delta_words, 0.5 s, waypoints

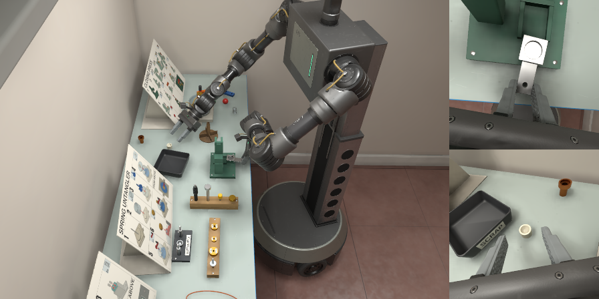R -222 1348 1442, -66 57 -48, -59 0 81, 55. L 96 1375 1314, -35 94 4, 13 0 99, 24. Base. Camera 1404, 0 71 71, 100 -1 0

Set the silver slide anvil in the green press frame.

L left 6 away 3 ccw 3 close 23 B500500500
